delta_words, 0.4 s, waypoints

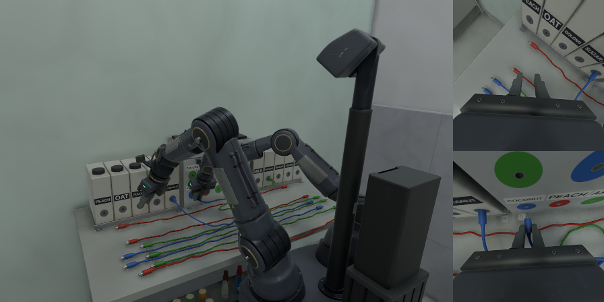R -114 560 1198, -25 87 43, 86 0 51, 14. L -284 477 966, -46 86 21, 42 0 91, 24. Base. Camera 632, 1 27 96, 100 -3 0

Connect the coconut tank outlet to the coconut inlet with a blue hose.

R left 12 up 1 away 19 tipaway 0 close 14 L right 0 B500500500
